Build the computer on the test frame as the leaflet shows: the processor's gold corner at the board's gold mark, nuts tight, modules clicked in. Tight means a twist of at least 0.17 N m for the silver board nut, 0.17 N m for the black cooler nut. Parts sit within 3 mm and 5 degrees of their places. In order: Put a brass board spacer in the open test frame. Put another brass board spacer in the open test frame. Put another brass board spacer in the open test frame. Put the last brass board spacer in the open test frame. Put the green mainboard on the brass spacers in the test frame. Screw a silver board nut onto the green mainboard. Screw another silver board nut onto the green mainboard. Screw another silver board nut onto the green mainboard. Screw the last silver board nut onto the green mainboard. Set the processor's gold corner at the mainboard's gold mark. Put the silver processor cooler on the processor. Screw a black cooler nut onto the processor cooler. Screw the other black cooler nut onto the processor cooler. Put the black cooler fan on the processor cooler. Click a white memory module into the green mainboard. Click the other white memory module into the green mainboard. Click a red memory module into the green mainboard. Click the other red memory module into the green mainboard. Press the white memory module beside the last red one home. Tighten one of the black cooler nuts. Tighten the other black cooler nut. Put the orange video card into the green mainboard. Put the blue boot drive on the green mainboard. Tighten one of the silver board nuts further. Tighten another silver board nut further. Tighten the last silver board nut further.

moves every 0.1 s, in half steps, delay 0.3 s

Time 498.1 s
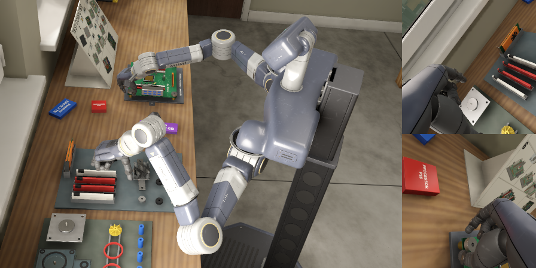C542 R465816657511598518415500553015t515526625i515567625m506543574r490540566l479539560e557753665 L468764495499600500594500465072t515513623i515394623m506457574r490460566l479461559e533764442

R449498488i500498500
R453498447i500499500
R491498458
R525496481t514504501
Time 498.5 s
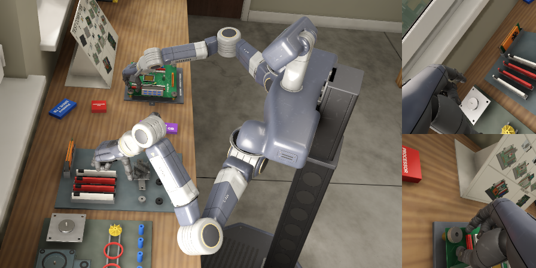C542 R464816667511598517416500554014t515526624i515568625m506543574r490540566l479539560e555753664 L469764496499600500594501465072t515513623i515394623m506457574r490460566l479461559e533764442

R528498491t519504501
Rt512505500
Rt505503500
Rt498500500
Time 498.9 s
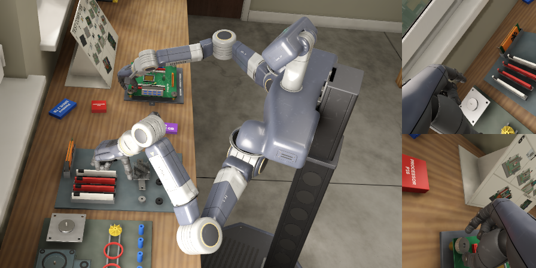C542 R464816662511598517415500553016t513525624i515567626m506543574r490540566l479539560e556753665 L468764496499600500594501465072t515513623i515394623m506457574r490460566l479461559e533764442

Rt495499500
Rt495499500
R504498502t496499500
Rt497499500
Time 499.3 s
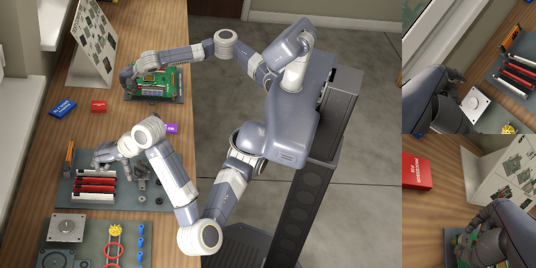C542 R465817662511598517415500553013t519527624i515567626m506543574r490540566l479539560e556754665 L468764495499600500594501465072t515513623i515394623m506457574r490460566l479461559e533764442

R504498502t498500500
Rt501500500
Rt501500500
hold
